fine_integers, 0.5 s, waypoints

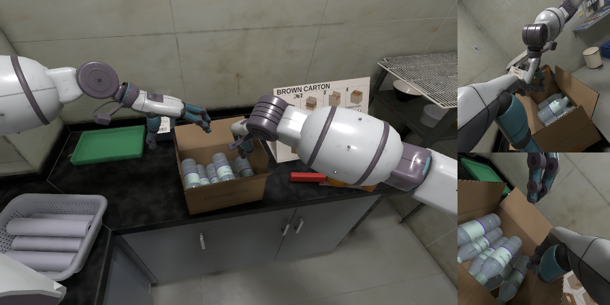R 660 154 166, 9 -13 -99, 71 70 -2, 0, tips 17 59 149, 32 59 154, 5 69 155. L 572 336 257, 14 -15 -98, -56 80 -20, 119, tips 21 27 144, 30 -143 146, 6 -143 147. Base. Head 20 46. Camera 159 27 700, 65 24 -72, 35 -94 0
66049,15405,16598,11577,27727,-1241,0,1657,5946,14856,3208,5922,15393,473,6904,15545,57168,33636,25691,-9127,28998,-2782,11900,2116,2687,14422,2979,-14268,14580,567,-14315,14683,0,0,0,3578,7991

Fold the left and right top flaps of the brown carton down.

66111,15292,14534,11573,27689,-1167,0,1754,5245,15068,3387,6403,15586,498,6718,15459,57120,33713,25727,-9131,28996,-2792,11900,2107,2710,14410,2973,-14215,14546,535,-14317,14644,-19,19,4,3575,7991
